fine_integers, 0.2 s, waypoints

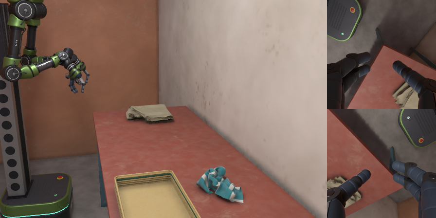R 369 -141 1030, 14 0 -99, -83 54 -12, 36, tips 0 -27 146, 12 26 146, -12 26 147. L 381 137 1032, 14 0 -99, 88 46 12, 36, tips 0 27 146, 12 -26 146, -12 -26 147. Base. Camera 550 -2420 1539, 17 95 -28, 98 -17 0
36930,-14138,103020,-14498,26481,-1057,3581,0,-2681,14584,1152,2596,14644,-1152,2624,14699,38093,13729,103202,15716,25788,1023,3612,0,2744,14562,1152,-2575,14634,-1151,-2581,14669,0,0,0

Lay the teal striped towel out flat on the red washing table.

36964,-14061,103018,-14506,26490,-1084,3640,0,-2646,14577,1151,2607,14637,-1152,2603,14699,38128,13805,103176,15714,25788,986,3608,0,2751,14559,1151,-2586,14628,-1152,-2592,14663,-382,-3833,394
